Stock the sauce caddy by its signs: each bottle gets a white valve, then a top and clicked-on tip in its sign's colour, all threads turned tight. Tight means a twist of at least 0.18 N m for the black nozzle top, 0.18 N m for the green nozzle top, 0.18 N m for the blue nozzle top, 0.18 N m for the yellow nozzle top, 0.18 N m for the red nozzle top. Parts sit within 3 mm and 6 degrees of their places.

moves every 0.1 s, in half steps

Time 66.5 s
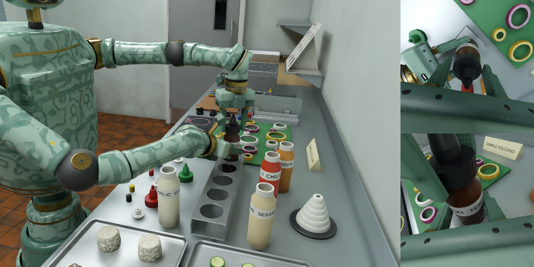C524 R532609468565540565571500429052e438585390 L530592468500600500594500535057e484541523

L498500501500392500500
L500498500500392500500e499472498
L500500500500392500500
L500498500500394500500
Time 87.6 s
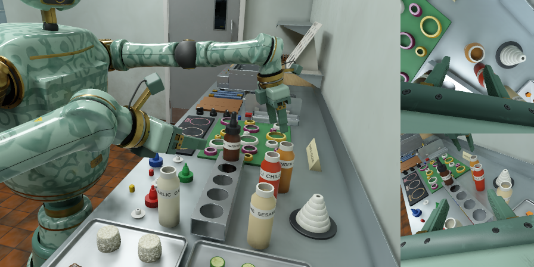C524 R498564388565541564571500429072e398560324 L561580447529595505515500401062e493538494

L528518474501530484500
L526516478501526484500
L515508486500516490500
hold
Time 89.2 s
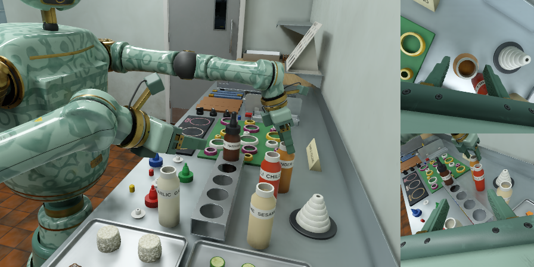C524 R498564388565541564571500429072e398560324 L568593443538593500500500400062e493546491

hold
hold
hold
hold
L498498501497500500495
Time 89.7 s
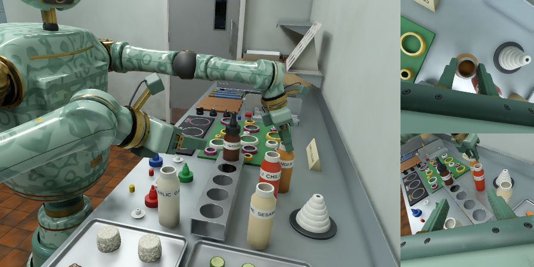C524 R498564388565541564571500429072e398560324 L568593443538593500500501400037e493546491

hold
L500500500500500500500
L499500498
hold
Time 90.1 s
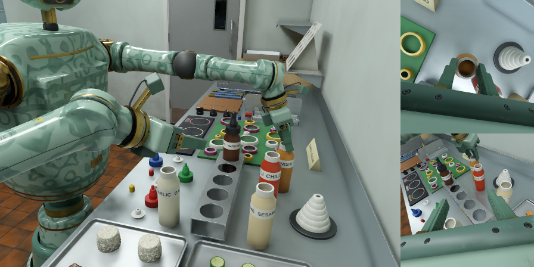C524 R498564388565541564571500429072e398560324 L567593443538593500500501400037e493546491

L498496501
L498476501498496501500
L497452502498492501500
L482428503499486498500
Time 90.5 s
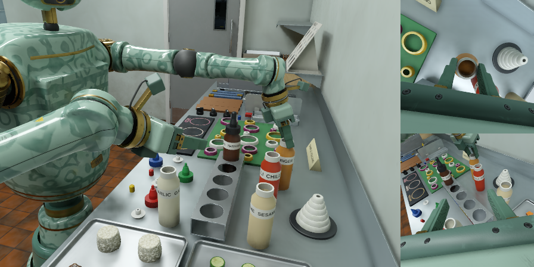C524 R498564388565541564571500429072e398560324 L567589443537593501502500400037e492544490

L466416508500480497500e511458527
L445428514500472500500e510460543
L426446519500468500500e513466550
L413466518501466502500e509474548
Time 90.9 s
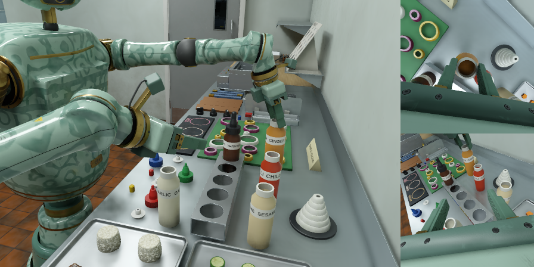C524 R498564388565541565571500429072e398560324 L557575446537592508521500402037e495536499

L409478519501464502500e504470542
L406484519500464503500e501462537
L405486520500466503500
L412494520501468502500
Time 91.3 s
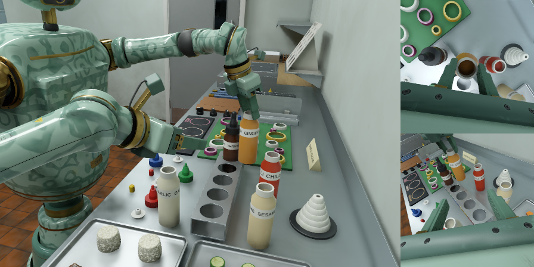C524 R498564388565541565571500429072e398560324 L538572449534593516544499410037e495529508

L422504517501470502500
L449518512501480502500
L474528505
L491520502498498501500
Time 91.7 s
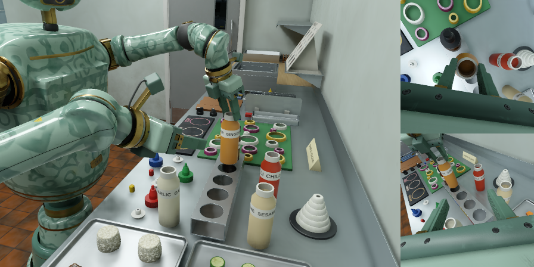C524 R498564388565541565571500429072e398560324 L527575451531593522557500418037e495526510

hold
L498498501
hold
hold
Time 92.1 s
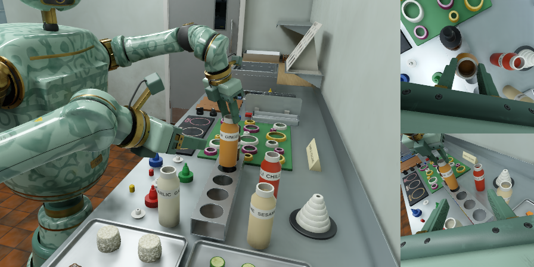C524 R498564388565541564571500429072e398560324 L527576451531593521557500418037e495526510

L497502500
L496508501
L496514501
L497516500
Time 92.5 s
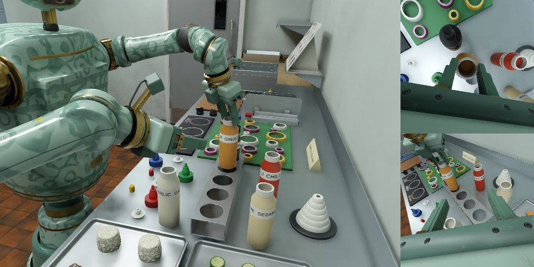C524 R498564388565541564571500429072e398560324 L526579451531593521557500418037e495528510

L498518501
L498518501
L498510501
hold
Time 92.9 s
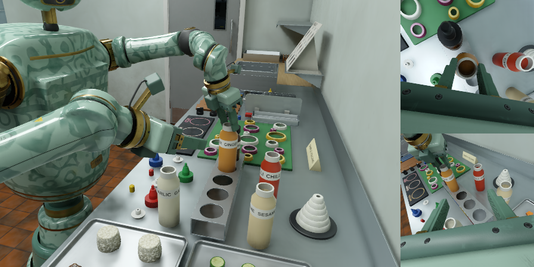C524 R498564388565541564571500429072e398560324 L526583451531593521557500418037e496530510

L497496500
hold
hold
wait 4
L498510501
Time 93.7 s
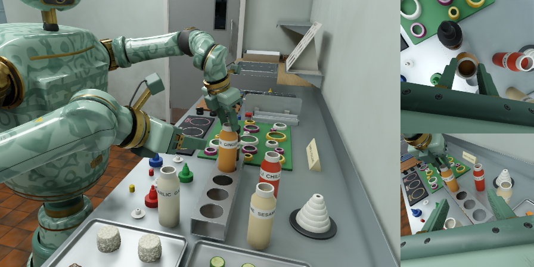C524 R498564388565541564571500429072e398560324 L526582451531593521557500418037e496530510

L498526501
L497536500
L497536500
L497526500
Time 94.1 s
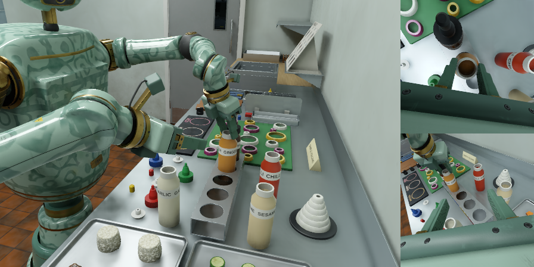C524 R498564388565541564571500429072e398560324 L526589451531593521557500418037e496534510

L498516501
L498506501
hold
hold
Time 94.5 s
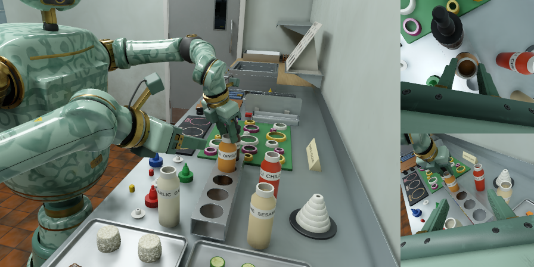C524 R498564388565541564571500429072e398560324 L526592451531593521557500418037e496536510

hold
L498502501500500500519
hold
hold
L500500500
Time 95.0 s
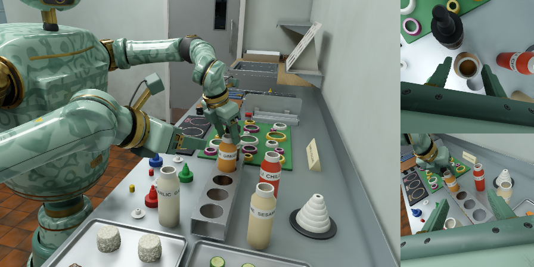C524 R498564388565541564571500429072e398560324 L526592451531593521557500418056e496536510

L500484500
L500458500
L494436505498498504500
L484428509494494509500
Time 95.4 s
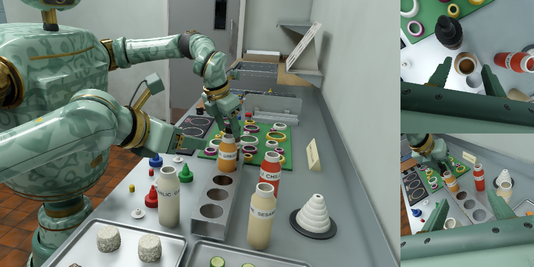C524 R498564388565541564571500429072e398560324 L526585452530593521557500418056e496531511

L468456524491492512500
L447510543491492514500
L433550557491492514478
L426564562489492516500
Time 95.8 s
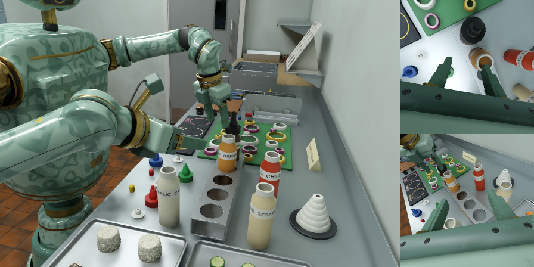C524 R498564388565541565571500429072e398560324 L516584459520597515562500421042e495529522

L426564562489492516500
L425564560489492516500
L425564560488492514500
L427562559488492514500
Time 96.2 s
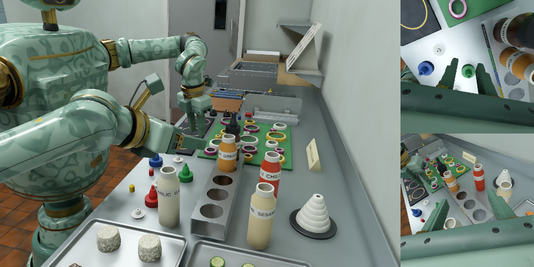C524 R498564388565541565571500429072e398560324 L501597472510599508566499425034e494537539

L428564558490492513500
L431566555490492513500
L446566544493494510500
L471558525496496505500
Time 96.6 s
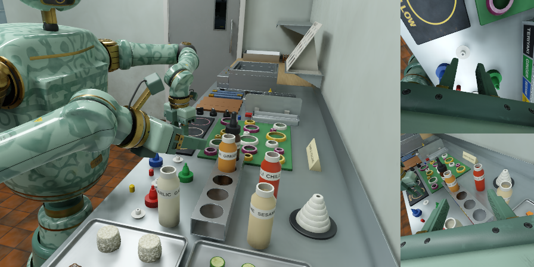C524 R498564388565541565571500429072e398560324 L487611483502600501570499429034e488548553

L487540510
L496518501500500503500
hold
L500500500500500500500
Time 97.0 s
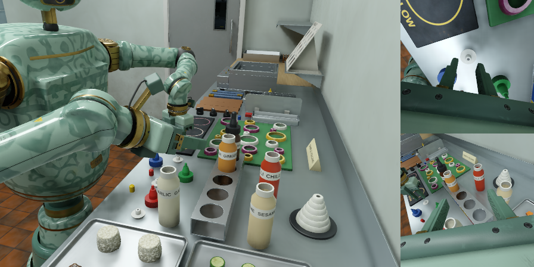C524 R498564388565541564571500429072e398560324 L485617484500600500571500429034e487551555

hold
hold
L500520497
L501540494
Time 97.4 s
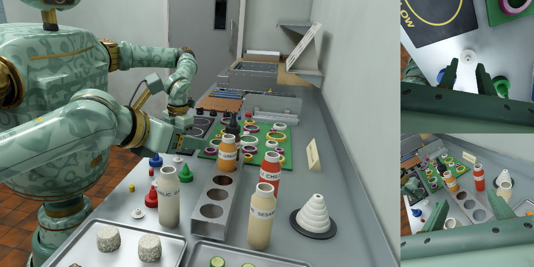C524 R498564388565541564571500429072e398560324 L486618483500600500571500429034e487552554

L500548497e496538495
L500540500
L500524500
hold
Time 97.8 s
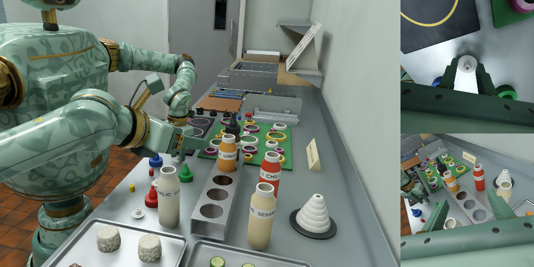C524 R498564388565541564571500429072e398560324 L486627483500600500571500429034e486558553

hold
L498498501500500500476
hold
hold
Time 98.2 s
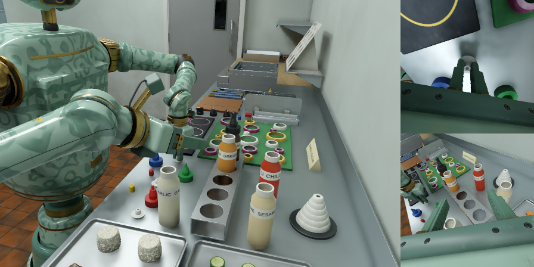C524 R498564388565541564571500429072e398560324 L486627483500600500571500429013e486558553

hold
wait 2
L500472500500494500500
L502440499500486500500
L508412494500478500500
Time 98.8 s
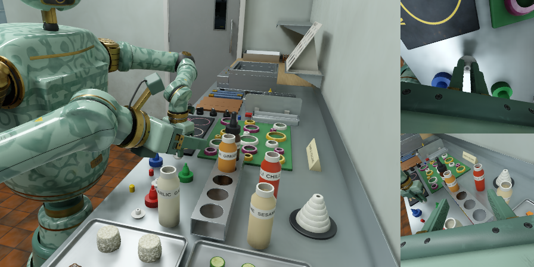C524 R498564388565541564571500429072e398560324 L486621483500600500574500433013e487555554

L515400486500472500500
L526400475501468502500
L537410466501464502500
L548424458500460500500
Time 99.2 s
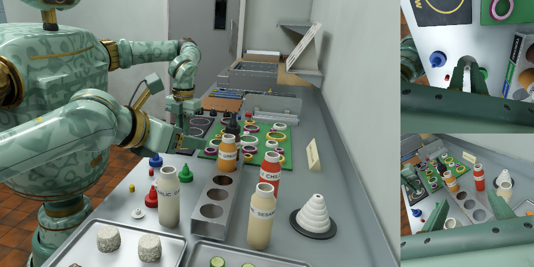C524 R498564388565541564571500429072e398560324 L491600478500600500587500452013e490541550

L553440454500460500500
L560450449500462500500
L560458447500462500500
L563462444499460498500
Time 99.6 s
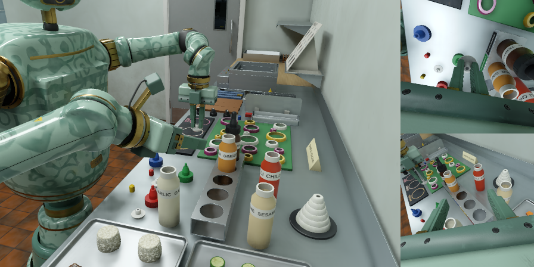C524 R498564388565541564571500429072e398560324 L504589468499600500598501479013e493532538

L563464444499462498500
L565464443499462498500
L564466446499462498500
L563472447500462497500
